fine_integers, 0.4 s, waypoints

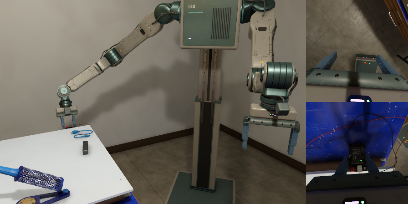R 376 -712 -14, 28 27 -92, -70 71 0, 45. L 724 239 192, 0 0 -100, 0 -100 0, 110. Camera 1426 121 524, -91 -30 -29, -31 95 -1
37620,-71173,-1403,-10476,25584,2084,4490,72419,23859,19207,-31394,0,30,11000

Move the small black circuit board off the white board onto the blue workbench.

37912,-70820,-1445,-10483,25576,2085,3494,72423,23861,19203,-31405,0,15,11000
